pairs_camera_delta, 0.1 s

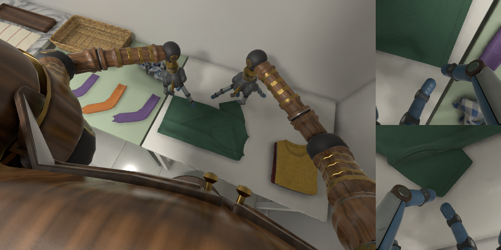R 282 -152 981, 0 41 91, -4 -91 41, 19, tips 0 -20 178, 144 0 158, 0 19 178, -139 0 164. L -71 -194 999, 0 41 91, -72 64 -28, 21, tips 0 20 178, 145 0 158, 0 -20 178, -144 0 160. Base. Camera 916, 0 -41 -91

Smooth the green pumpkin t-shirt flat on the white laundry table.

R: position x=+0 y=+0 z=+2 rotation rx=-0.1 ry=-3.3 rz=-7.5 grip=+4 thumb thumb_x=+0 thumb_y=-1 thumb_z=+1 index index_x=+1 index_y=+0 index_z=-1 middle middle_x=+0 middle_y=+2 middle_z=+1 ring ring_x=-3 ring_y=+0 ring_z=-3 | L: position x=+1 y=+0 z=+1 rotation rx=+0.0 ry=+3.3 rz=+7.3 grip=+1 thumb thumb_x=+0 thumb_y=+0 thumb_z=+0 index index_x=+1 index_y=+0 index_z=+0 middle middle_x=+0 middle_y=-1 middle_z=+0 ring ring_x=-3 ring_y=+0 ring_z=-3 | base forward=+0 left=+0 turn_left=+0.0
